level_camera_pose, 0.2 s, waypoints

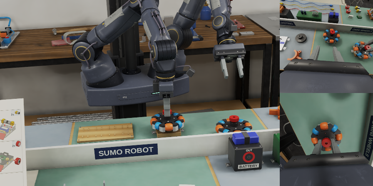R 62 634 1423, 1 100 0, -4 0 -100, 31. L 312 540 1509, 4 65 -76, -100 0 -6, 45. Base. Camera 717, -2 37 93, 100 5 0
R515659606501600500496500400031 L578635627504565424400500494045 B500500500

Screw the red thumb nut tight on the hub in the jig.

R515659606500600500459500409046
